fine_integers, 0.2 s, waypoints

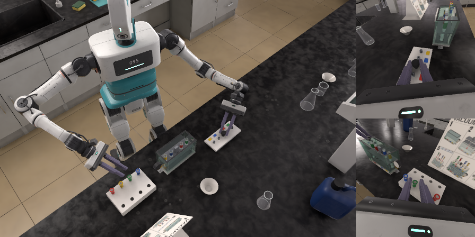R 543 -253 118, 59 58 -56, 70 -72 0, 26. L 547 317 62, 48 -66 -58, -81 -59 0, 25. Base. Camera 1233 -341 1357, -54 30 -79, 47 88 1
54275,-25261,11809,-23166,-9399,-12314,2585,54663,31729,6181,22031,-11187,11414,2538,0,0,0

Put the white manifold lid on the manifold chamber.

54285,-25243,11809,-23167,-9399,-12315,2585,54654,31726,6202,22027,-11186,11418,39,-1,-3,3
